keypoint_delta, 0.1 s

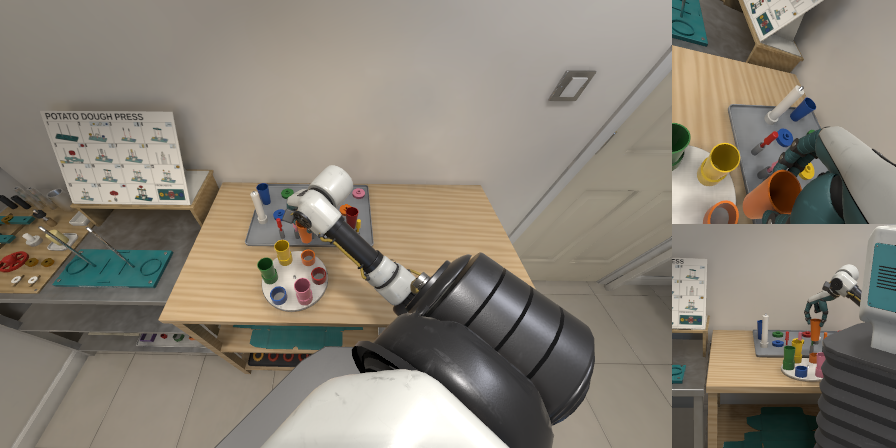R -94 545 459, 0 100 0, -70 0 71, 35, tips 15 20 124, 24 69 125, 6 71 125, -10 43 56, -22 42 51. Base. Head -44 50. Camera 710, 0 76 64, 100 0 0

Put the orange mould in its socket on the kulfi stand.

R504526481489500507510501487t500513498i499494499m500493498r500500500l501500501 B500500500
